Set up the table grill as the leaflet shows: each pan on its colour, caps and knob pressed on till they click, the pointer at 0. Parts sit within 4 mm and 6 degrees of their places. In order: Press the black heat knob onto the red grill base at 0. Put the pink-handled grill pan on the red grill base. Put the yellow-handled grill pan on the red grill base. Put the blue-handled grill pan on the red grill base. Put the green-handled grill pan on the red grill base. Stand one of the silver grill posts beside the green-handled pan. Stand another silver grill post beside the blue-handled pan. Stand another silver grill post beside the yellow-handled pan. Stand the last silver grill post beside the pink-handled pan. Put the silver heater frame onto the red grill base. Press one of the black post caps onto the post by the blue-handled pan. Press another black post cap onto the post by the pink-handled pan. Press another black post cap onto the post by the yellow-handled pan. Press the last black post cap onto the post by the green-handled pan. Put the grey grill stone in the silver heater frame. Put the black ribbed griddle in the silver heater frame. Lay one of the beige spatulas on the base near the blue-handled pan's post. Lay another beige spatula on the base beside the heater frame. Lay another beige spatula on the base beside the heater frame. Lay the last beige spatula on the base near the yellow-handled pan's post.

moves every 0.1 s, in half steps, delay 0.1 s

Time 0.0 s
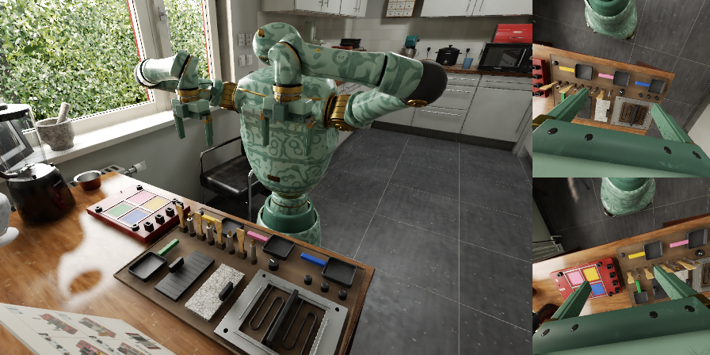C529 R442575449500600501586500449110e393532500 L510566411500600500585500448110e581523399

hold
R502494501 L501494503
R501482503e505476507 L501482503e505472512
R503466504e511454514 L503466504e509448522
R502452505497500501500e512444515 L504452505497500501500e509438525
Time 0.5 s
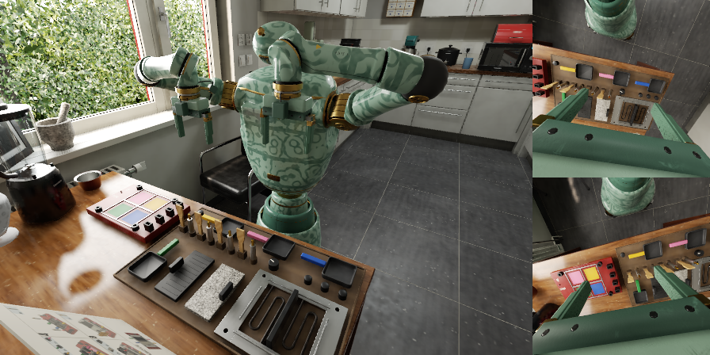C529 R442573448500600501586500449110e393531501 L510563410500600500585500448110e581521400

R503444504e514442516 L503444504e506436523
R500446500e513442514 L500446500e504440522
R500458500e511452510 L500458500e502450517
R500464500e509456509 L500464500e503456513
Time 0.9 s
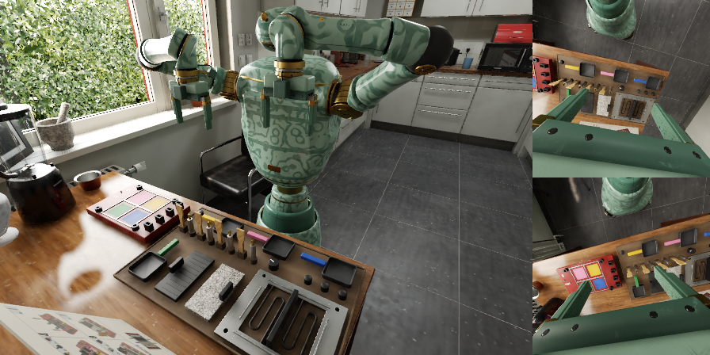C529 R442562449500600500586500449110e396518504 L511552411500600499585500448110e583507405

R500458500e512452508 L500458500e503452513
R501456503e512450508 L501454503e502450514
R501456503e512452508 L501456503e502450514
R500458500e510452507 L500460500e500452513
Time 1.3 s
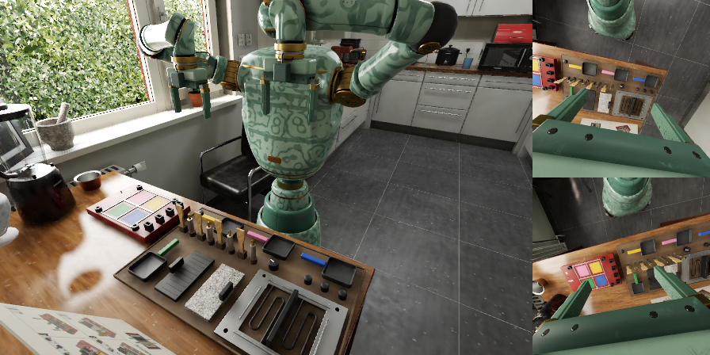C529 R442553449500600500586500449110e398508506 L511544411500600499585500448110e583497408

R499460497e510452507 L499460497e501452512
R498466499500500500500e509454505 L499466497e500456509
R498478499e507466504 L500478500502500501500e499466506
L500492500e500482504
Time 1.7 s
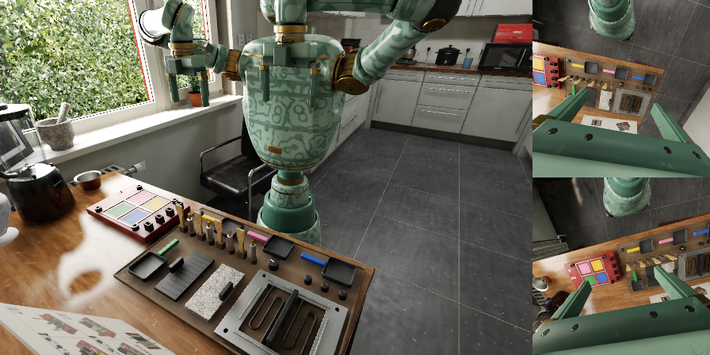C529 R442545449500600500586500449110e401498508 L511536411500600500585500448110e583487411

hold
hold
R502496501500500500500
hold
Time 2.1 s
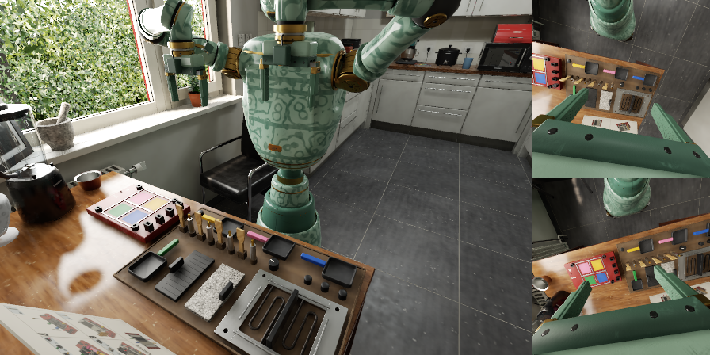C529 R442545448500600500586500449110e401496508 L510536410500600500585501448110e583485411

B500500501
B502502508
B506505521
B510508534
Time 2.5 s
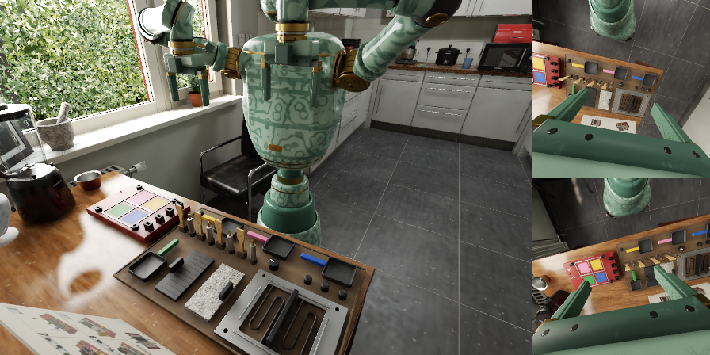C529 R443545447500600500587500450110e401496506 L512535410500600500586500449110e584485411

B513511546
B515513556
B517515564
B520517571
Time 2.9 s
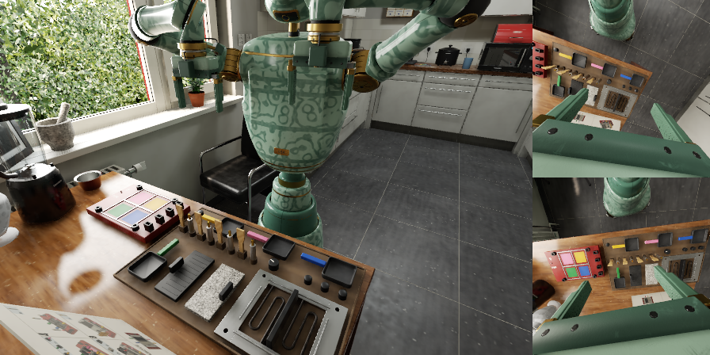C529 R456545428500600501593500463110e405496484 L530536401500600500593500462110e599485413

B521519575
B521520578
B521519578
B520518576
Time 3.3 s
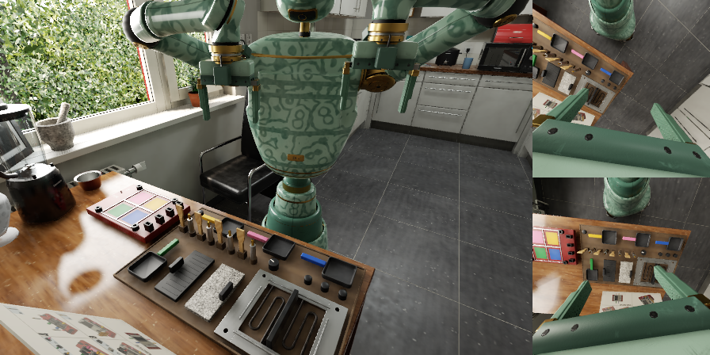C529 R481545403500600501599500485110e418496447 L559536394499600500599501484110e623485420

B519517569
B517515561
B515512553
B512510542
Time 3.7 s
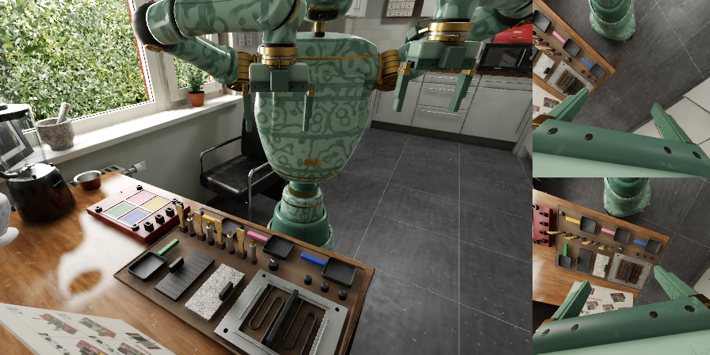C529 R507545386500600501600500505110e438496416 L585536393499600500600501503110e643485432

B508507529
B504504515
hold
hold
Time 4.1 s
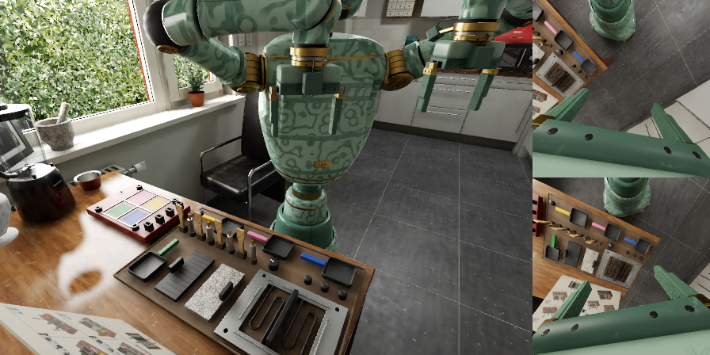C529 R517545382499600501599500512110e448496404 L595536394499600500599501511110e652485438

hold
hold
hold
R497512501500506500460 L512498502
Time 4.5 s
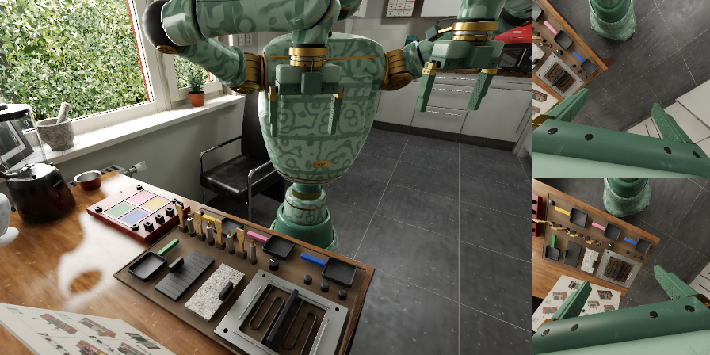C529 R517545382500600500599500512110e448496404 L595536394499600500599501510110e652485438

R493530501500512500460 L527498505
R487556503500520500460 L548500507
R484578501500528500469 L561500509
R481598502500534500500 L553500507
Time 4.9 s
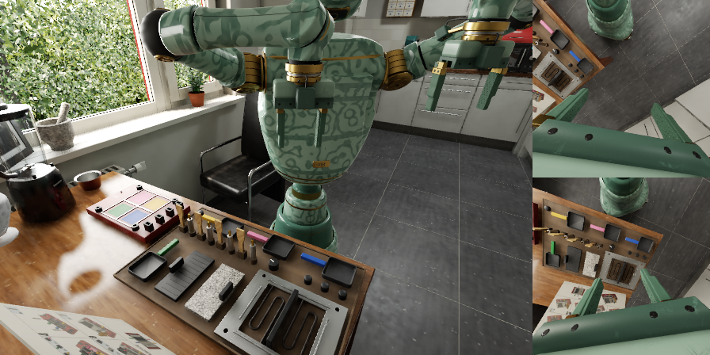C529 R515554382500600501600500501052e447500403 L602536394499600500599501510110e656486441

R478612502500538500500 L536500505
R476618503500540500500 L519500503
R477616501498540499500
R478616502498540499500
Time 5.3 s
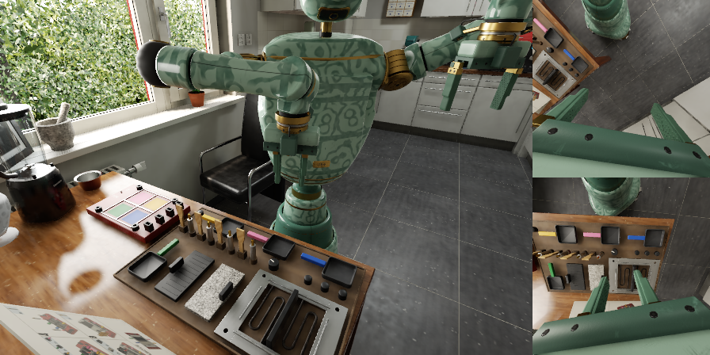C529 R511578382499600501596501473043e442513402 L609536395499600500599501510110e660489446

R478616502500540500500
R478616502500538500500
R478614502498538499500
R479606501498534499500
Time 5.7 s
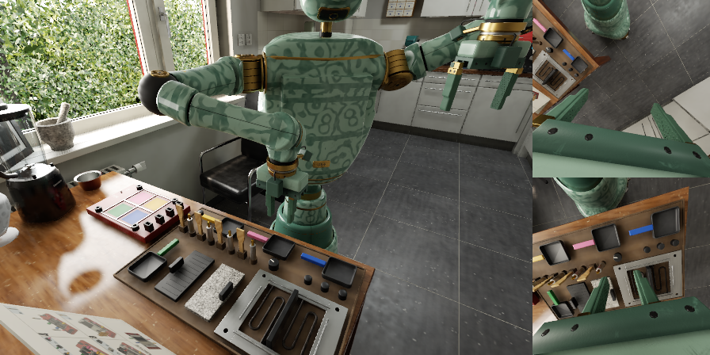C529 R506603383500600501584501446043e439528402 L609536395499600500599501510110e660489446

R482592500498528499500
R488566501498520499500
R493540501498514499500
R496520500
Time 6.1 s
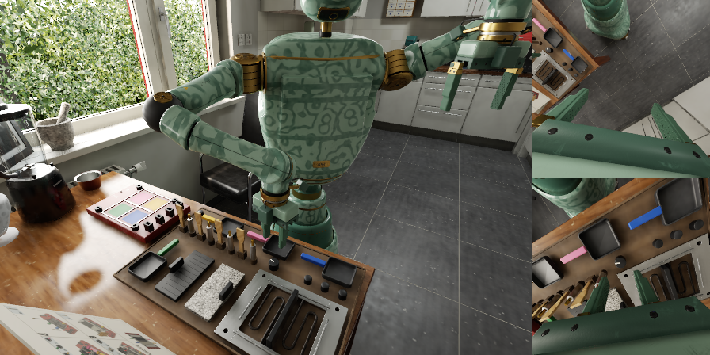C529 R503620383500600501573500431043e439539404 L608536395499600500599501510110e660489446

hold
R500500500500500500500
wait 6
L501498503
hold
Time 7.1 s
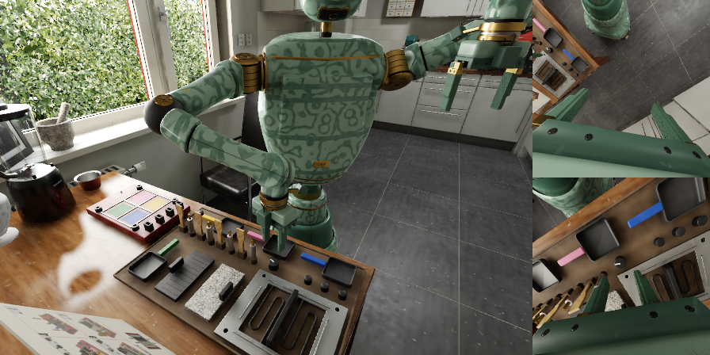C529 R503622383500600500571500430043e438541404 L609536395499600500599501510110e660489446

hold
L500498500
hold
R499500502
R501510503
R501524503
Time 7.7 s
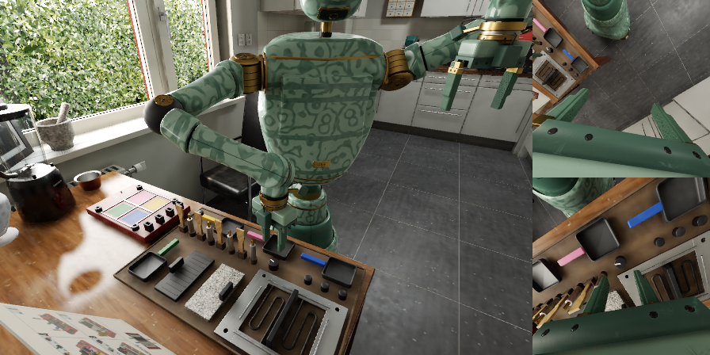C529 R503622383500600500571500430043e438541404 L609536395499600500599501510110e660489446

R501544503
R501562503
R501570503
R501566503
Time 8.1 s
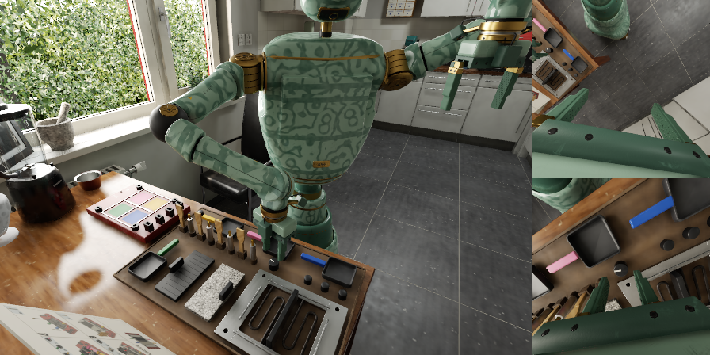C529 R503633383500600501571501430043e440546404 L609536395499600500599501510110e660489446

R499550502
R499534502
R500516500
R500504500
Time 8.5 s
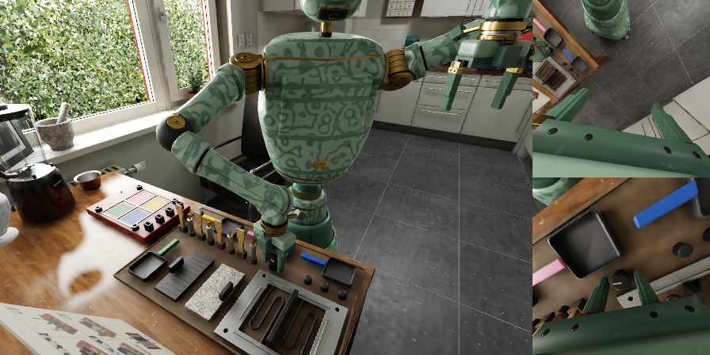C529 R503643384500600501571500430043e443552404 L609535395499600500599501510110e660489446

hold
hold
R499498502500500500460
R500498500500500500460
R500500500499500502460
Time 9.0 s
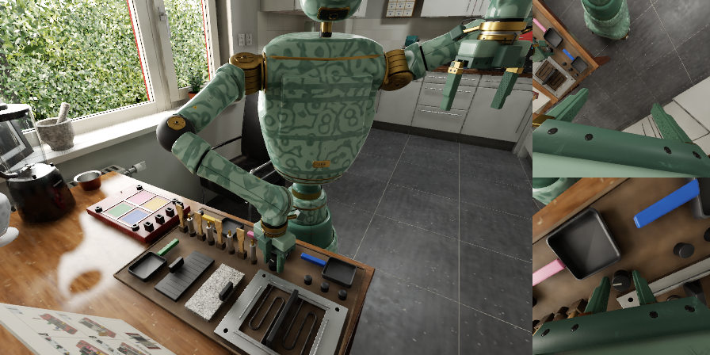C529 R503643384500600500571500430029e443553405 L609536395499600500599501510110e660489446

R500500500
R499500502500500500500
hold
hold
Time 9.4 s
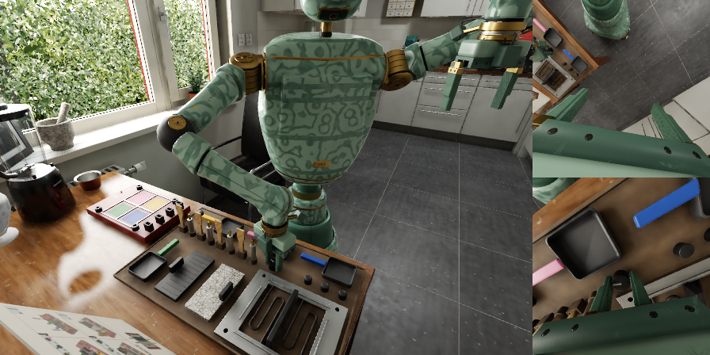C529 R503643383500600500571500430029e444553404 L609536395499600500599501510110e660489446

R500484500
R499464502
R496438503500502500500
R493414505
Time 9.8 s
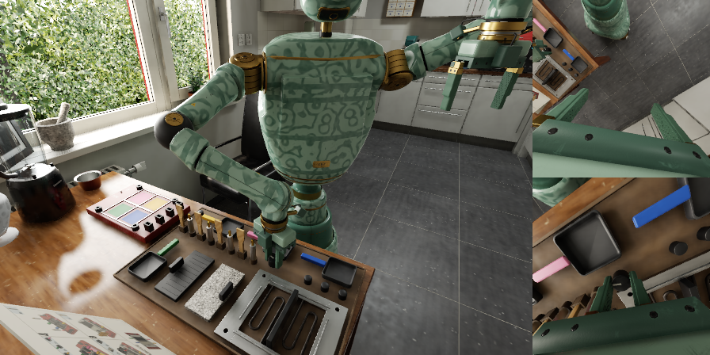C529 R503638384500600500571500430029e442551404 L609536395499600500599501510110e660489446

R487394507500502500500
R486386511502504501500
R482398513502506501500
R476420517502506501500
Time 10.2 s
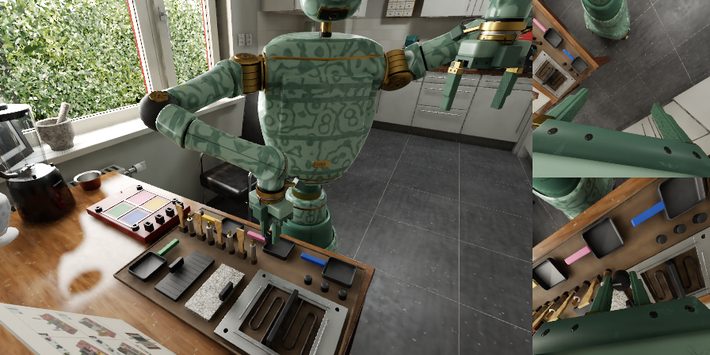C529 R500616385500600500569500428029e436539406 L609536395499600500599501510110e660489446

R460450524502508501500
R442472533502514501500
R419490548500520500500
R403498558500522500500
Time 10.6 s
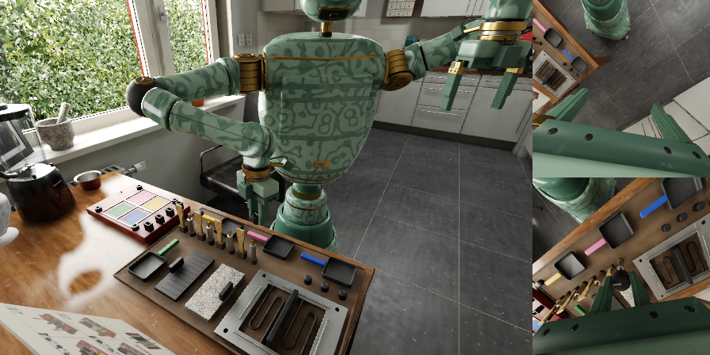C529 R490607391500600500563500423029e426533413 L609536395499600500599501510110e660489446

R392502566502524501500
R389504566502526501500
R389504566502526501500
R389504566501526503500
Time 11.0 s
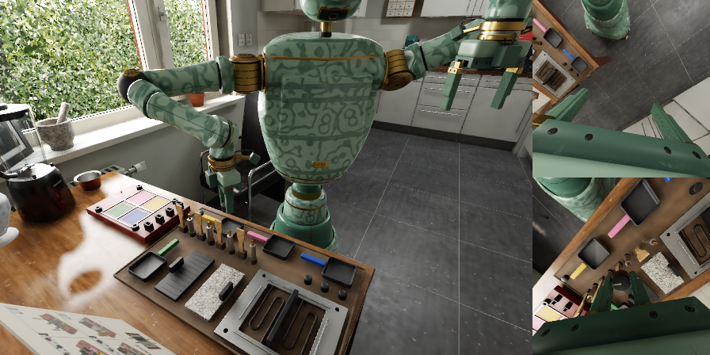C529 R468607404500600500548500412029e410531437 L609536395499600500599501510110e660489446

R389504566501526503500
R389504566500526500500
R386502567500526500500e504484649
R386502567501526503500e516484634
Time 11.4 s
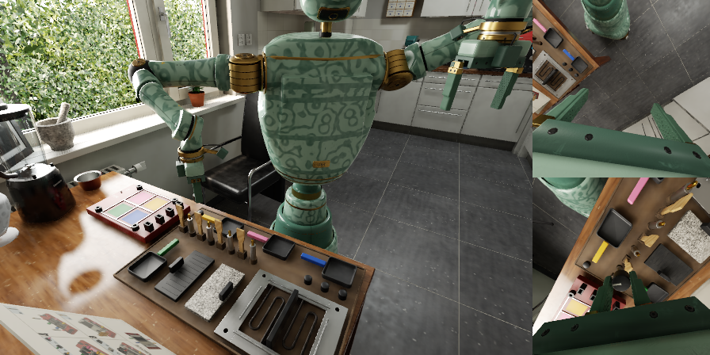C529 R444608418501600500531500405029e403528468 L609536395499600500599501510110e660489446

R389504566501528503500e524482618
R389508566502528501500e529484601
R390516565500526500500
R390522565500524500500
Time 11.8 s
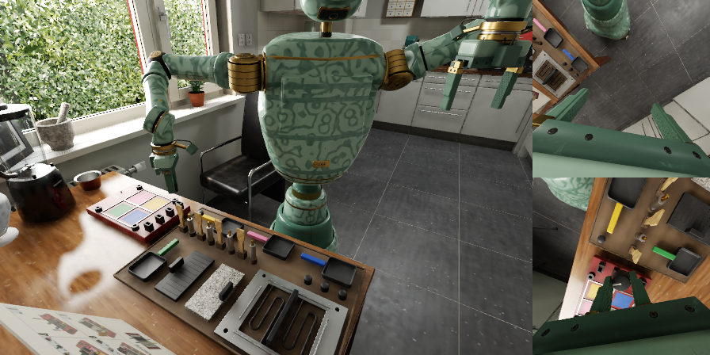C529 R421609432500600500511500401029e408525494 L609535395499600500599501510110e660489446

R390526565501526503500e523498548
R393528564501526503500e519508537
R393530564499526502500e514512525
R393530564500524500500e508516515
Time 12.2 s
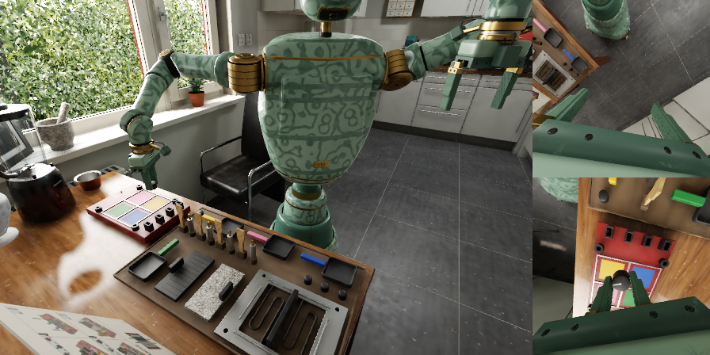C529 R398615445500600500492500400029e413524505 L609536395499600500599501510110e660489446

R393528564502524501500e504520509
R393528564501526503500e497526496
R393530564501526503500e495528488
R396528561501524503500e490534479
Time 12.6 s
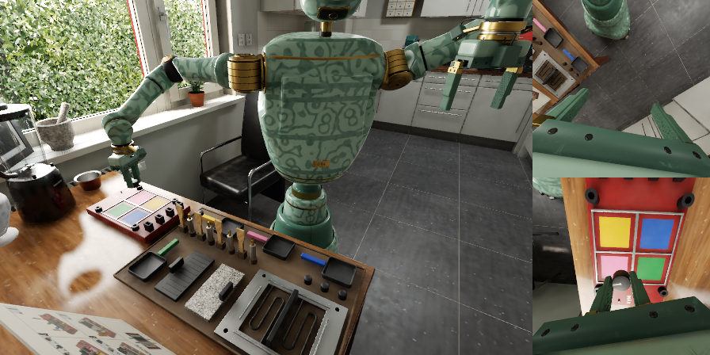C529 R375621459500600500474500403029e414528507 L609535395499600500599501510110e660489446

R404530554499522502500
R421530544499518502500
R447530529501512503500
R470524514502508501500
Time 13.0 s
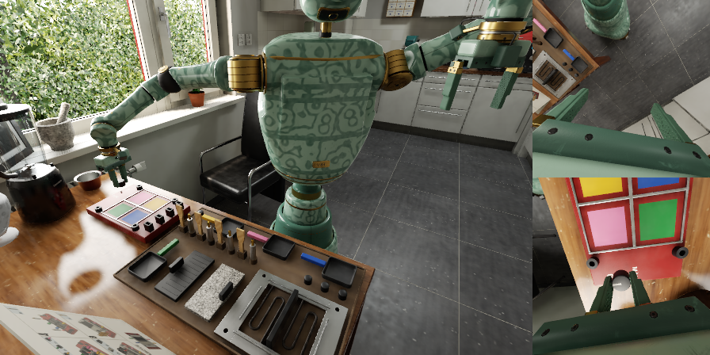C529 R356628470500600500460500408029e412536502 L608535395499600500599501510110e660489446

R487514504
R496504500
hold
hold
hold
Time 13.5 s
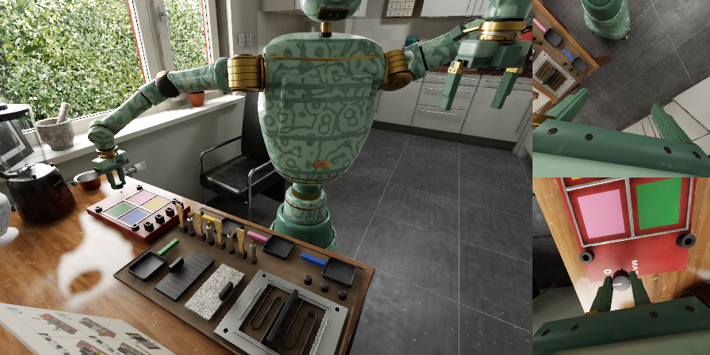C529 R354631471500600500457500409029e411540498 L609535395499600500599501510110e660489446

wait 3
R500500500
R503504499
R503508499
R503510499
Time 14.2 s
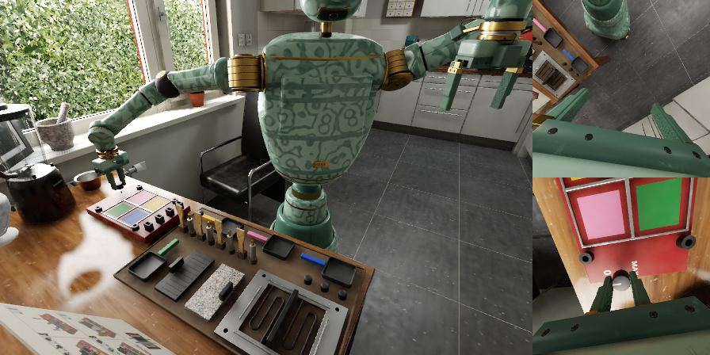C529 R354632471500600500458500409029e411540498 L609535395499600500599501510110e660489446

R503510499
R503510499
R503510499
R500510500
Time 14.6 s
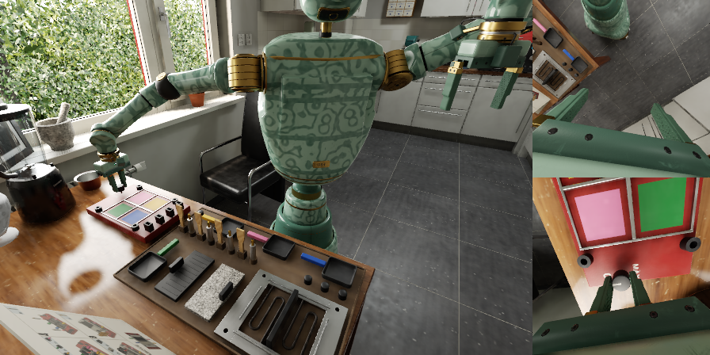C529 R355634471500600500458500409029e411542497 L609535395499600500599501510110e660489446

R500512500
R500512500
R500510500
R500510500
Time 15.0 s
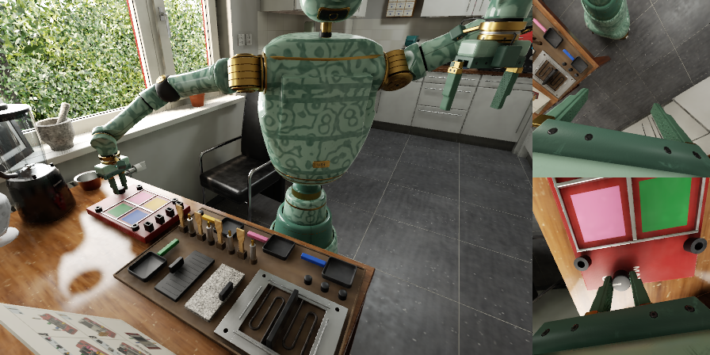C529 R355637471500600500458500409029e411543496 L609535395499600500599501510110e660489446

R500510500
R499514502
R499520502
R498502499
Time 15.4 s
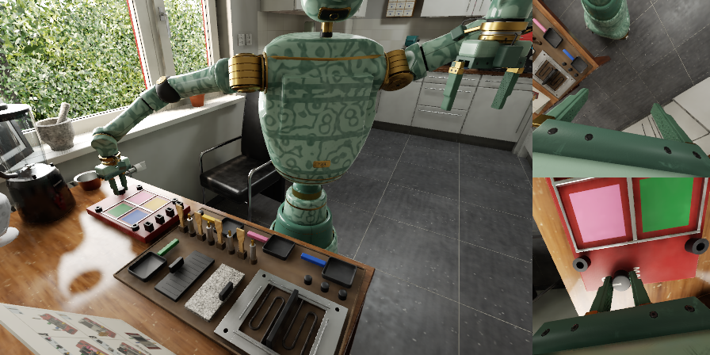C529 R355637471500600500458500409029e410544495 L609536395499600500599501510110e660489446

R500498500
hold
hold
hold
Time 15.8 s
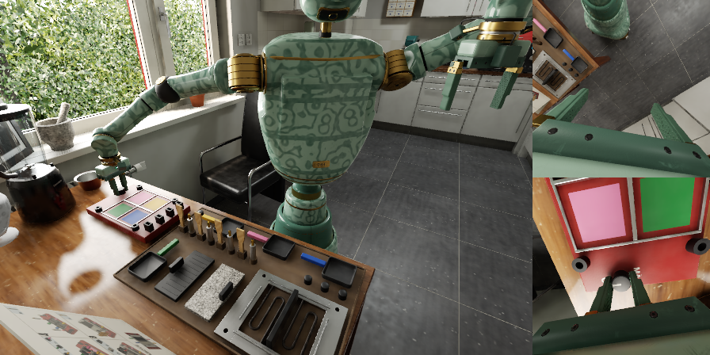C529 R355638471500600500458500409029e411544496 L609535395499600500599501510110e660489446

hold
R500496500500500500513
hold
hold
hold
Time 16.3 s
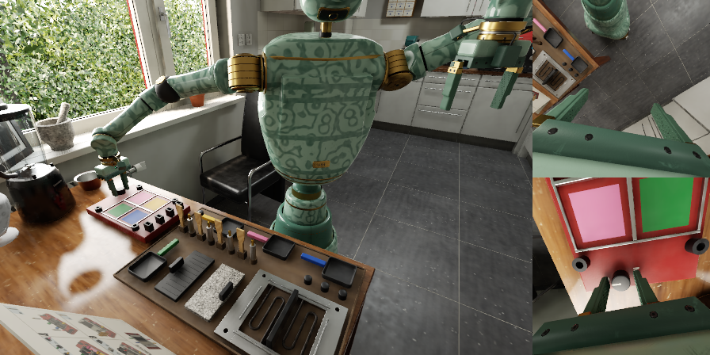C529 R355637471500600500458501409042e410544495 L609535395499600500599501510110e660489446

hold
R502500501
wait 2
R500498500
R501484498
R506470497
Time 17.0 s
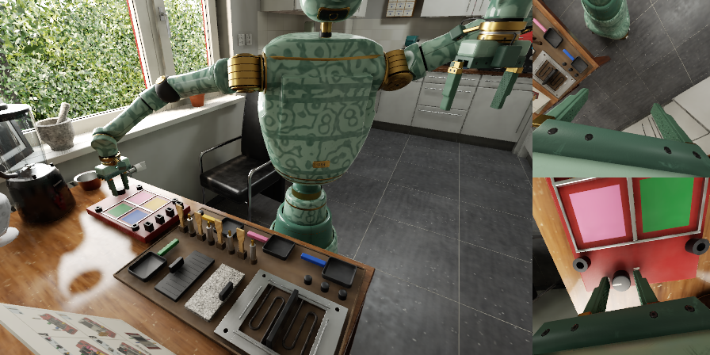C529 R355637471500600500458501409042e410544496 L609535395499600500599501510110e660489446

R519462494
R534464486500500500492
R559472472500502500500
R583484462e516468538
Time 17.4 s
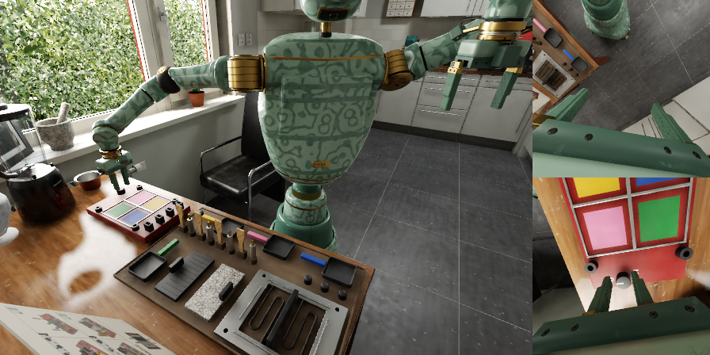C529 R360629468500600501457501409034e411537500 L609535395500600500599501510110e660489446

R603490454e517476536
R614492449498502499500e512480524
R618494446e508484515
R620496447e503492506
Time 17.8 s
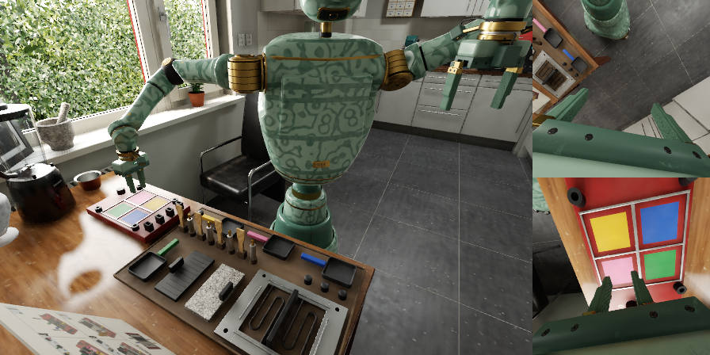C529 R382627459499600501456500410034e414530507 L609536395500600500599500510110e660489446

R618498446499502497500e497500496
R620502447e492510485
R621502445501502498500e486516475
R619500444500502500500e481520463
